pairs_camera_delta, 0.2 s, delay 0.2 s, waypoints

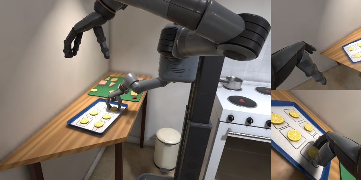R -138 112 1185, -4 92 39, -98 -12 18, 42, tips 17 17 124, 26 75 125, 6 75 124, -13 42 58. L -152 -120 607, -4 92 39, 99 9 -12, 96, tips 17 13 122, 29 -106 123, 6 -107 125, -18 -107 121. Base. Camera 603, 5 -92 -40

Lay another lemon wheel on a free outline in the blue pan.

R: position x=+0 y=+2 z=+1 rotation rx=+0.0 ry=-0.2 rz=+0.0 grip=-15 thumb thumb_x=+0 thumb_y=+2 thumb_z=+0 index index_x=+0 index_y=-1 index_z=+0 middle middle_x=+0 middle_y=-1 middle_z=+0 ring ring_x=+0 ring_y=+0 ring_z=+0 | L: position x=+0 y=+0 z=+1 rotation rx=+0.2 ry=-0.2 rz=+0.3 | base forward=+0 left=+0 turn_left=+0.0
